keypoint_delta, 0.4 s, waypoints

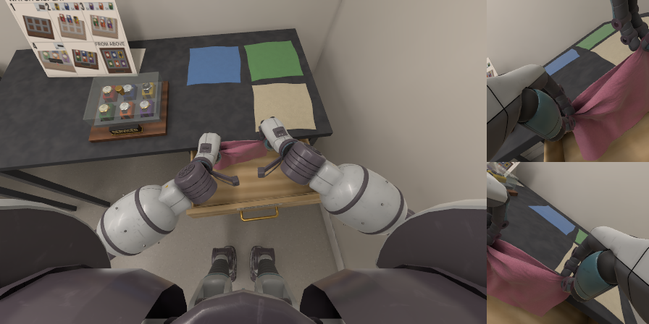R 82 612 360, -7 95 30, -23 -30 92, 0, tips 22 53 151, 29 71 154, 6 67 153. L -102 653 333, 0 95 30, 3 30 -95, 0, tips 23 -51 151, 30 -71 153, 6 -72 153. Base. Head 0 66. Camera 1522, 0 91 41, 100 0 0

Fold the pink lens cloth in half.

R502510499497499503497499503t502517493i500485494m500496498 L500510500500498504500501496t500489496i499509497m499503499 B500500500 E499500
